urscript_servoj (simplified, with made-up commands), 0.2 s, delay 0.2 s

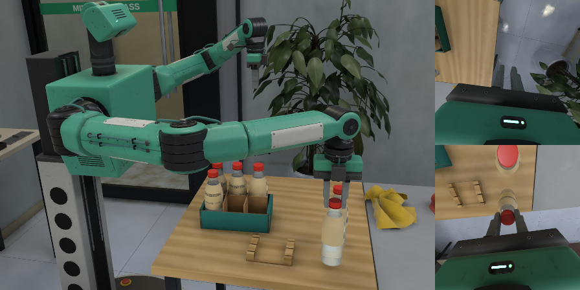R joints 95 26 -94 60 -86 91 -59, 759 -214 964, 0 -2 -100, 100 7 0, 30. L joints 100 70 -71 114 106 -115 49, 465 384 1120, 0 0 -100, -2 100 0, 15. Torso joints 576. Base. Camera 724 -1222 1493, -23 91 -35, 97 24 -4
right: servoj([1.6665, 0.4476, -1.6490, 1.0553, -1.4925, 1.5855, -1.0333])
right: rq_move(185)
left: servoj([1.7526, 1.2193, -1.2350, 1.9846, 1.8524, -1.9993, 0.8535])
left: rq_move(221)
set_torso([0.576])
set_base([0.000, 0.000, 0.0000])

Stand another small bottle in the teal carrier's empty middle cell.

right: servoj([1.7524, 0.5216, -1.6470, 1.3321, -1.4365, 1.6271, -0.8306])
right: rq_move(199)
left: servoj([1.7534, 1.2192, -1.2345, 1.9842, 1.8530, -2.0002, 0.8535])
set_base([0.000, 0.000, 0.0002])
